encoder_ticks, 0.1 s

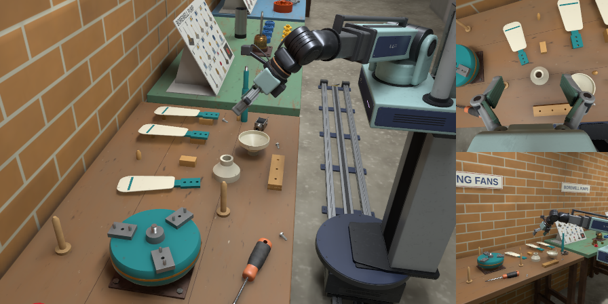R joints -51 100 31 71 -30 -73 -118, 545 440 1101, 65 4 -76, -11 -98 -14, 96. Torso joints 683. Base. Camera 437 1435 1601, 11 -83 -54, -99 -15 2
1467,3190,31,71,1704,1220,708,96,683,0,0,2048

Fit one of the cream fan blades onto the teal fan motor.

1541,3180,26,65,1723,1266,620,96,683,0,0,2048
